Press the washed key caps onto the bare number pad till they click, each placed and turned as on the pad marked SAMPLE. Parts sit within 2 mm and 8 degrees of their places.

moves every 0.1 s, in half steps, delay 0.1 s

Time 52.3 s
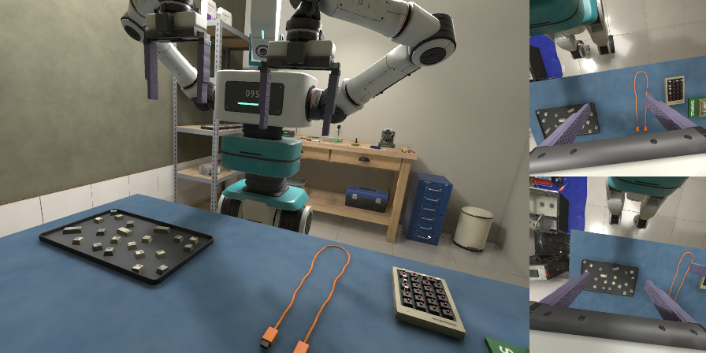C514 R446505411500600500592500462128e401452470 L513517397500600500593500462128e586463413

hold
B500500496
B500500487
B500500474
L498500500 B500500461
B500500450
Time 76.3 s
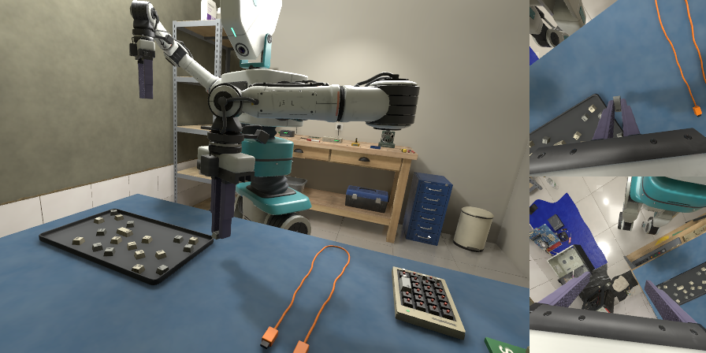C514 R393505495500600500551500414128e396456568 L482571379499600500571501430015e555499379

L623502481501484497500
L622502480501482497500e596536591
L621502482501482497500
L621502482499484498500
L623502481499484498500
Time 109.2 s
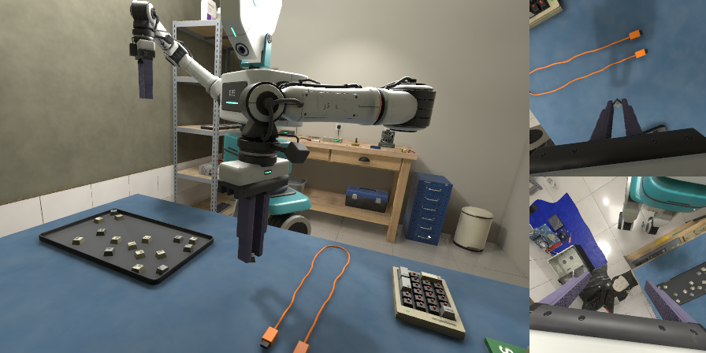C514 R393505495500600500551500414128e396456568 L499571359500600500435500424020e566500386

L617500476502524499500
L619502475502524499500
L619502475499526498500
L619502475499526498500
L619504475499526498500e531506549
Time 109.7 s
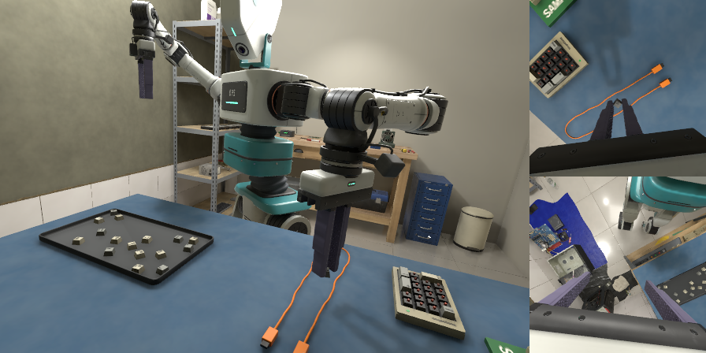C514 R393505495500600500551500414128e396456568 L531571352500600500419500441020e584502403

L617506476499526498500
L609508478499522498500
L599508480499518498500
L576506482499514498500
L556506488499508498500
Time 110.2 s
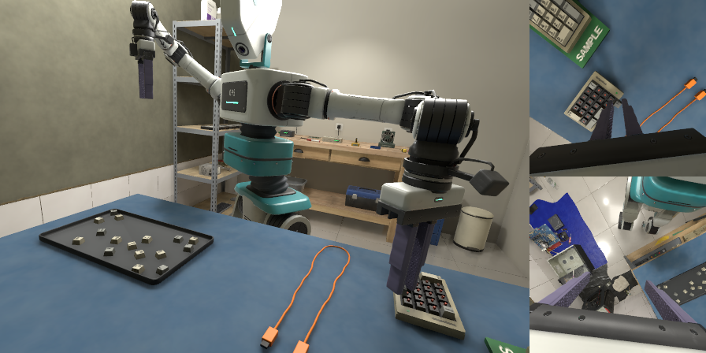C514 R393505495500600500551500414128e396456568 L561573346500600500409500459020e590502414

L533506493
L517504497
hold
L502500499
hold
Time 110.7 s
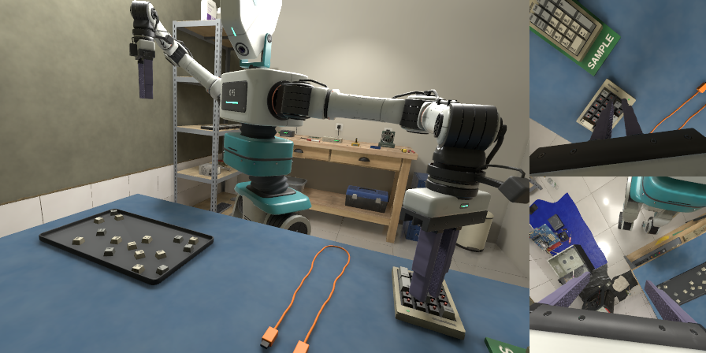C514 R393505495500600500551500414128e396456568 L568574344500600500408500461020e591502416

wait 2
L498508501e499512498
L499516503501502502500e500510500
L501516502e500504500
L500512500500500500510e499504498
L500506500500500500505
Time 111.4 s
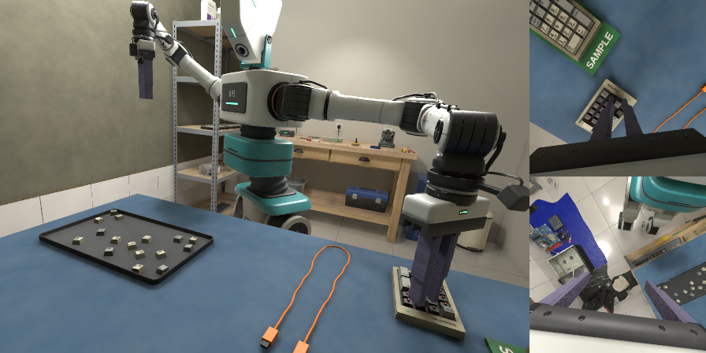C514 R393505495500600500551500414128e396457568 L568576345500600500408500462020e591503416

L500502500
hold
hold
hold
hold
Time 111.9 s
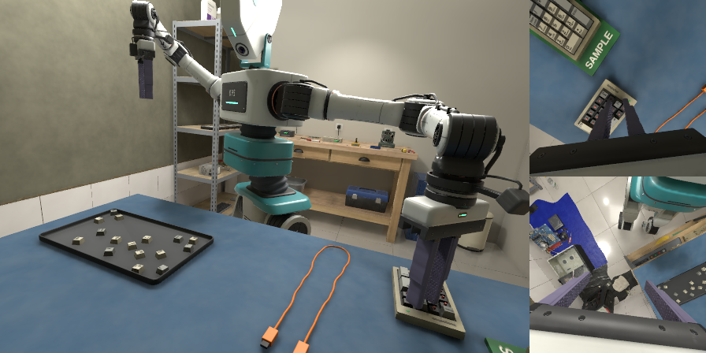C514 R393505495500600500551500414128e396456568 L567577345500600500408500462025e591503416

L500494500
L500490500500500500481
L500492500
hold
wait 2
L502506499
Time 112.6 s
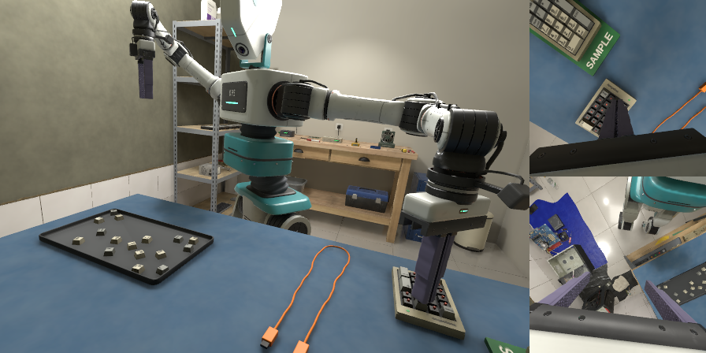C514 R393505495500600500551500414128e396456568 L567575345500600500408500462003e591503416

L502512499
L500516500
L500514500
L500516500
L500514500500500500500
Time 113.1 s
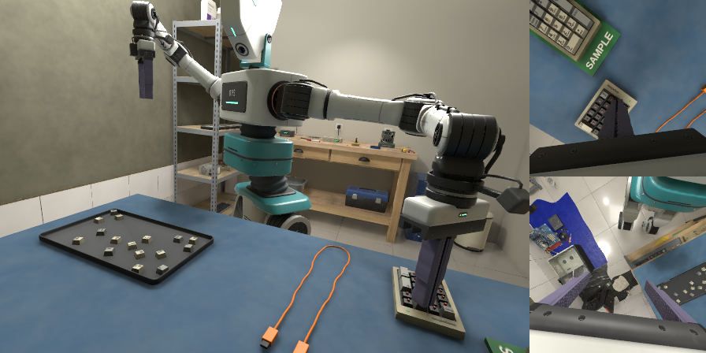C514 R392505495500600500551500414128e396456568 L568577344500600500408500461003e591503415

hold
hold
L500496500
L497478502501500502523
L479470508500498500500
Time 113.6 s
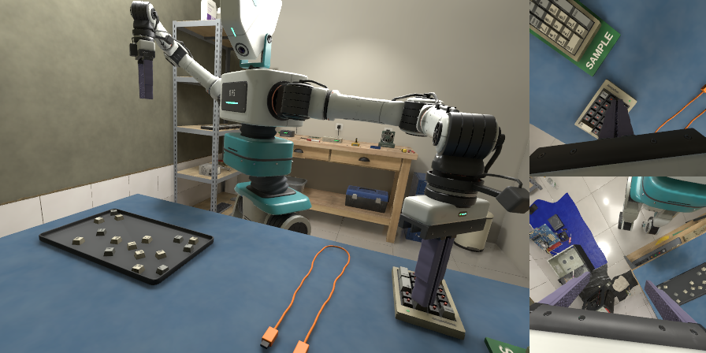C514 R393505495500600500551500414128e396456568 L567576344500600500408500462003e591503416

L460472518
L434476527500498500500
L414480533501496502500e497504495
Re500500500 L400482540
L392486542500496500500e489496476
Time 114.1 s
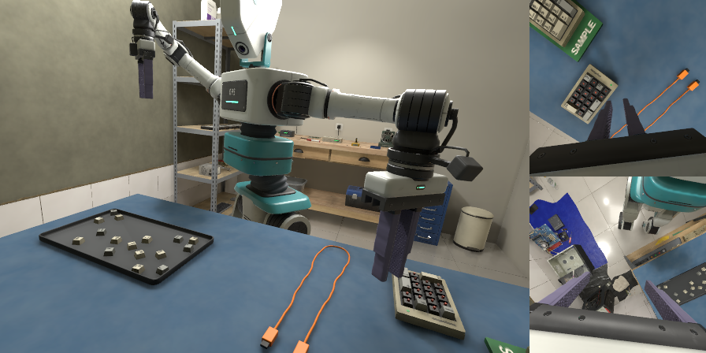C514 R393505495500600500551500414128e396456568 L551569351500600500409500459026e591502416

L391490545502496499500e483492466
L391490545503496501500e474498455
L390494543501496502500
L389498545501496502500
L390500546501496502500
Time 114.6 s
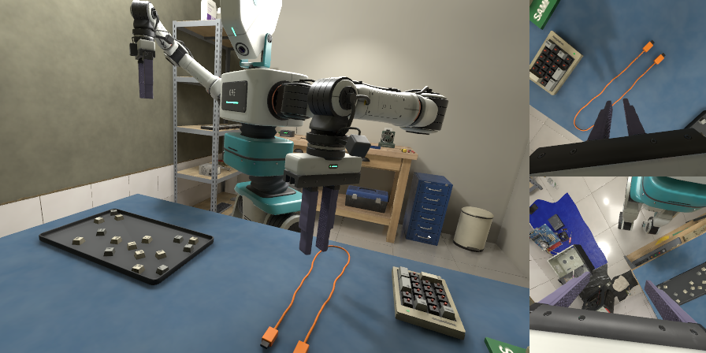C514 R393505495500600500551500414128e396456568 L521567363501600499410500456026e585501406

L390502543501494502500
L390504543
L391506545501496502500
L391508545501496502500
L390508543501496502500
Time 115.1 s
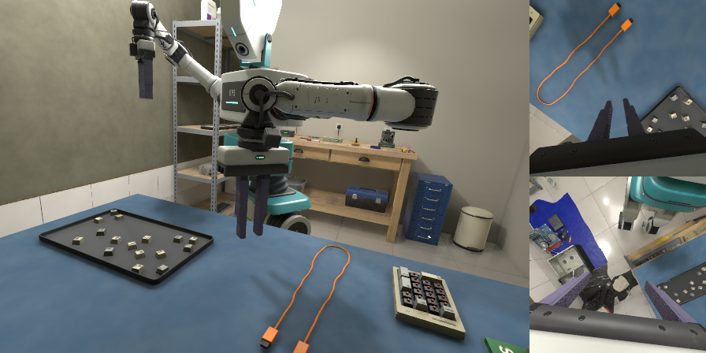C514 R393505495500600500551500414128e396456568 L491568375500600500412500452026e568499387

L390512543501494502500
L392516542
Re501500502 L400520540500496500500e393498466
L412524537
L432522527499498503500
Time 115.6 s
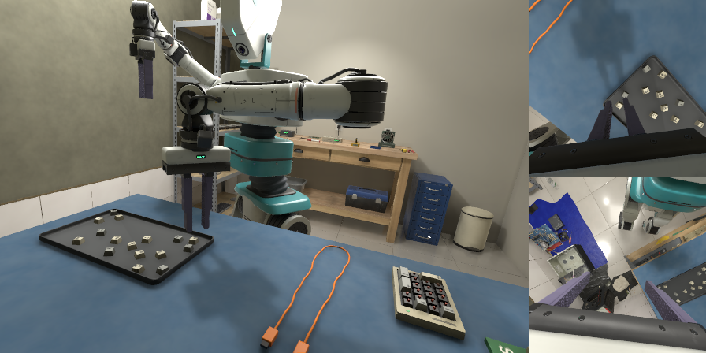C514 R393505495500600500551500414128e396456568 L462572387501600500414501449026e538499373

L453522520
L473516510
L486510504
L495504503
hold
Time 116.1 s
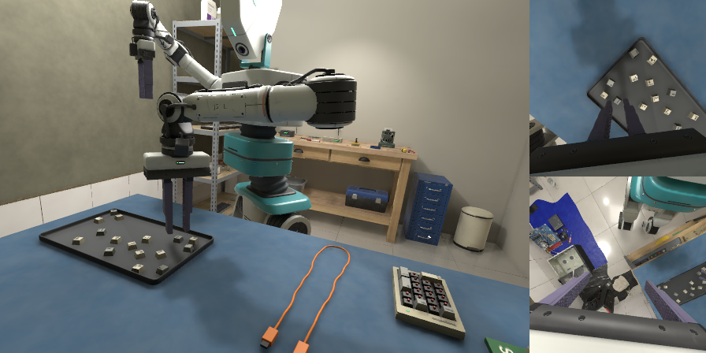C514 R393505495500600500551500414128e396456568 L453576391500600500415500448026e525500371

hold
hold
hold
L502510499
L502520499
L500520500
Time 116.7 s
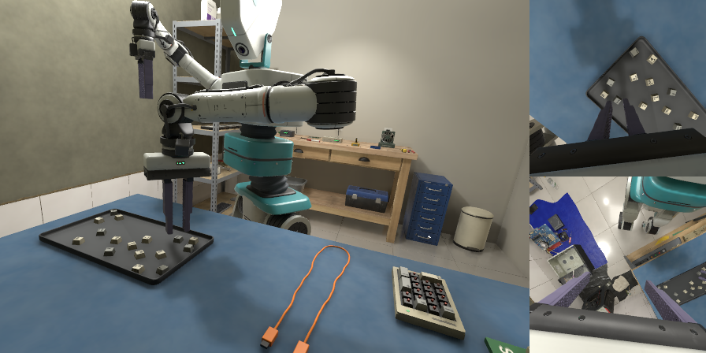C514 R393505495500600500551500414128e396456568 L453577391500600500415500448026e525501371

L498514501
L500510500
L502506499500500500474
hold
L500500500
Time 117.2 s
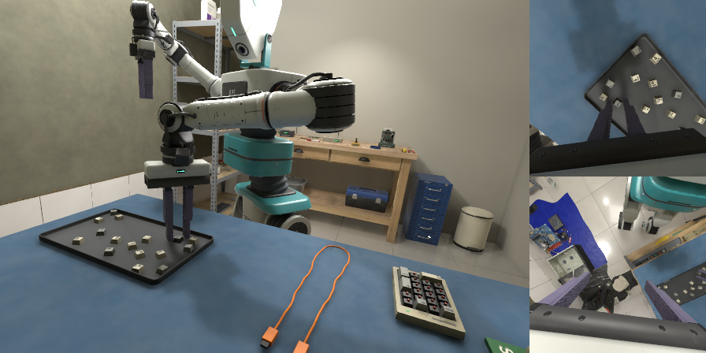C514 R393505495500600500551500414128e396456568 L453581391500600500415500448026e525502371

hold
L500496500
L500482500
L502468499500498500500
L521470492500492500500
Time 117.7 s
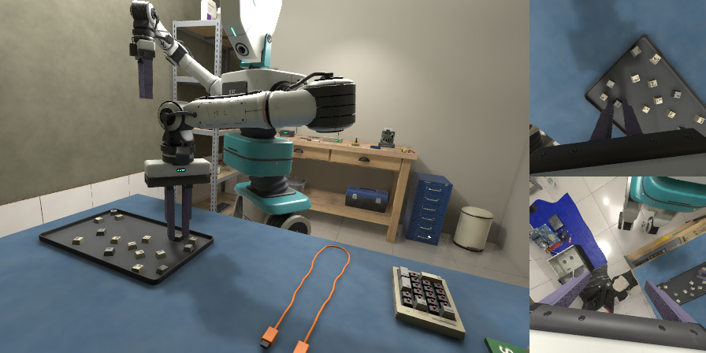C514 R393505495500600500551500414128e396456568 L453579391500600500415500448020e525502371

L545478481500484500500
L572484471502472499500
L592486463501462497500
L605488457499458498500
L613490454499456498500
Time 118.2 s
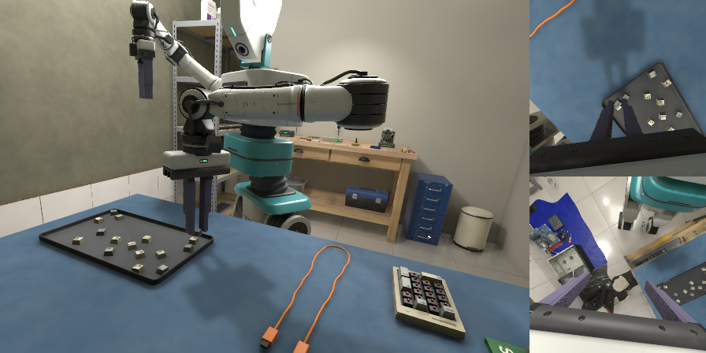C514 R393505495500600500551500414128e396456568 L468573385500600500427500432020e542500374

L617492452502456499500
L615494453502456499500e603502565
Re500504500 L615496453499454498500e592506570
L615496453499454498500e579504573
L617498452499454498500e567502571
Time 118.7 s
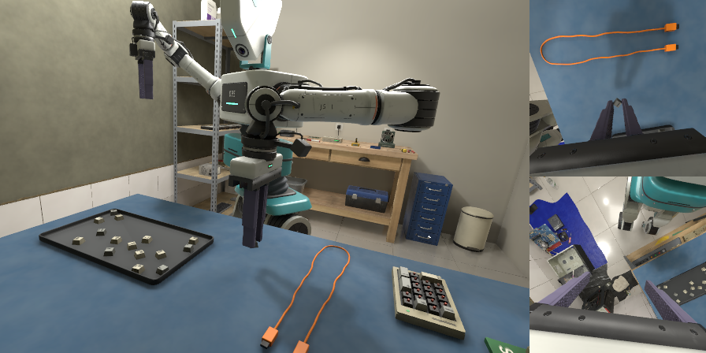C514 R393505495500600500551500414128e396457568 L499571372499600500462500408020e572500391

L617500452501456497500e557506568
L615502453501456497500
L615502453499454498500
L615502451499454498500
L614504452499456498500e522500538
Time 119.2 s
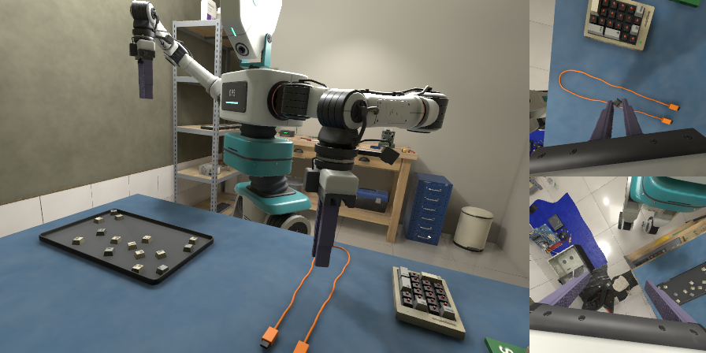C514 R393505495500600500551500414128e396456568 L531571359500600501504501400020e587500409

L607508456499462498500e515506531
L596508461499468498500e509506518
L575510469499478498500
L554510477499486498500
L532504487
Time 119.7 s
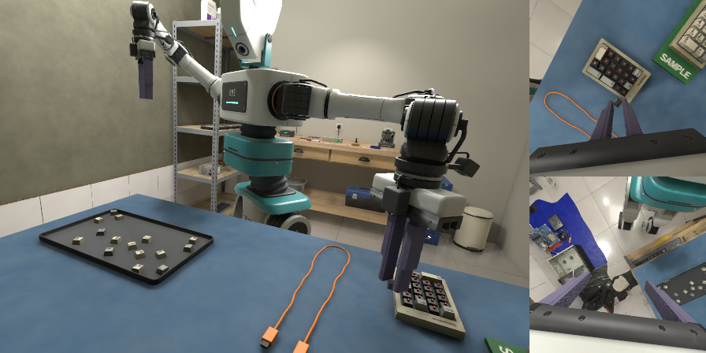C514 R393506495500600500551500414128e396456568 L558573348499600501537501407020e591501415

L516504492
L507502496
hold
hold
hold
